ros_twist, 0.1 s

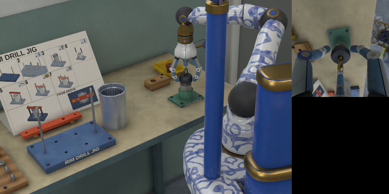R 487 69 108, -1 0 -100, -96 28 1, 61, tips 0 -38 146, 33 19 147, -33 19 147. Base. Camera -1132 553 982, 85 -17 -50, -22 -98 -5

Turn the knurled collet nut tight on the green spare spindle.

twist: {linear: {x: -0.003, y: -0.007, z: 0.000}, angular: {x: -0.01, y: 0.04, z: 1.64}}
gripper: {position: 0.052}
thumb: {thumb_x: 0.000, thumb_y: 0.030, thumb_z: 0.000}
index: {index_x: -0.020, index_y: -0.020, index_z: 0.000}
middle: {middle_x: 0.020, middle_y: -0.010, middle_z: 0.000}
cmd_vel: {linear: {x: 0.000, y: 0.000}, angular: {z: 0.00}}
